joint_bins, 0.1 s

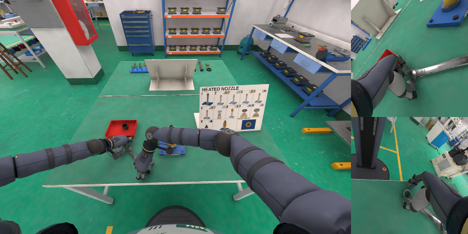R joints 59 -4 -95 67 100 -69 -85, 346 142 21, -1 0 -100, -85 53 0, 47, tips 15 16 124, 24 78 126, 6 78 125, -10 40 66, -21 39 60. L joints 51 65 -93 100 35 -21 41, 482 293 3, 3 -1 -100, -89 45 -4, 33, tips 15 -14 110, 15 -80 110, 7 -44 74, -10 -41 66, -21 -39 59. Torso joints 771. Base. Head 0 48. Camera 129 0 680, 67 0 -74, 0 -100 0

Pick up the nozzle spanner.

126 127 130 126 126 127 127 126 128 128 128 128 128 128 128 128 128 128 128 128 128 128 128 128 127 128 126 128 129 128 88 128 128 128 128 128 128 128 128 128 128 128 128 128 128 128 128 128 128 128 128 128
